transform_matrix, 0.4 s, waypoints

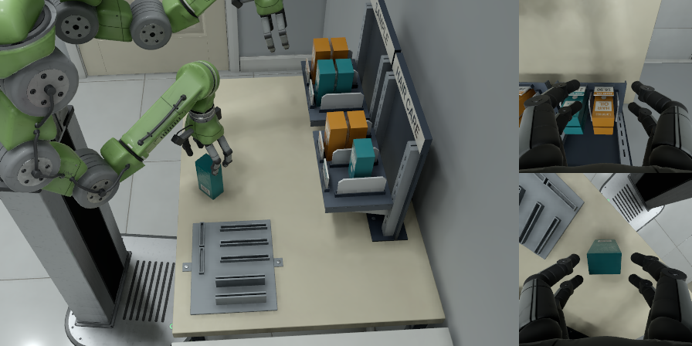R 300 27 134, 0 0 -100, -78 63 0, 73, tips 19 -45 147, 18 45 147, -18 45 146, -18 -44 147. L 460 326 290, 23 2 -97, -10 99 -1, 74, tips 19 45 146, 18 -45 147, -18 -45 146, -18 45 147. Base. Camera 501 -847 1158, -5 63 -78, 100 7 -1
right matrix: -0.630 -0.777 -0.001 0.300 -0.777 0.630 -0.003 0.027 0.003 -0.001 -1.000 0.134; gripper: 0.073; thumb: 0.019 -0.045 0.147; index: 0.018 0.045 0.147; middle: -0.018 0.045 0.146; ring: -0.018 -0.044 0.147
left matrix: -0.969 -0.100 0.225 0.460 -0.099 0.995 0.017 0.326 -0.226 -0.006 -0.974 0.290; gripper: 0.074; thumb: 0.019 0.045 0.146; index: 0.018 -0.045 0.147; middle: -0.018 -0.045 0.146; ring: -0.018 0.045 0.147
base: 0.000 0.000 0.000

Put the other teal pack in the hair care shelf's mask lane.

right matrix: -0.630 -0.777 -0.001 0.301 -0.777 0.630 -0.003 0.027 0.003 -0.001 -1.000 0.135; gripper: 0.074; middle: -0.018 0.045 0.147; ring: -0.018 -0.045 0.147
left matrix: -0.970 -0.102 0.219 0.436 -0.099 0.995 0.024 0.372 -0.220 0.001 -0.976 0.290; gripper: 0.075; thumb: 0.019 0.044 0.146; middle: -0.018 -0.044 0.147
